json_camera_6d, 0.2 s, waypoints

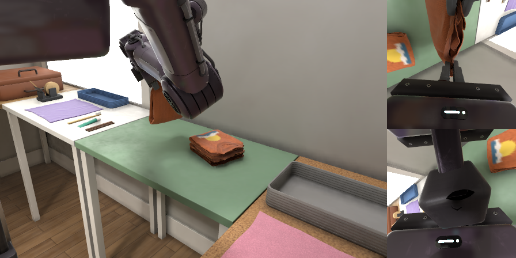R -134 -153 976, 16 40 90, 51 75 -42, 6. L -50 -174 1039, -15 56 81, -50 -75 43, 7. Base. Camera 482, 2 -93 -38
{"right": {"position": [-0.134, -0.153, 0.976], "rotation": [0.847, -0.525, 0.084, 0.508, 0.752, -0.420], "gripper": 0.006}, "left": {"position": [-0.050, -0.174, 1.039], "rotation": [-0.852, 0.344, -0.396, -0.502, -0.753, 0.425], "gripper": 0.007}, "base": [0.000, 0.000, 0.000]}

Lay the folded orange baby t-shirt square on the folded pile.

{"right": {"position": [-0.135, -0.154, 0.976], "rotation": [0.846, -0.526, 0.083, 0.508, 0.752, -0.419], "gripper": 0.007}, "left": {"position": [-0.050, -0.174, 1.039], "rotation": [-0.852, 0.343, -0.394, -0.501, -0.754, 0.425], "gripper": 0.006}, "base": [0.036, -0.039, -0.019]}
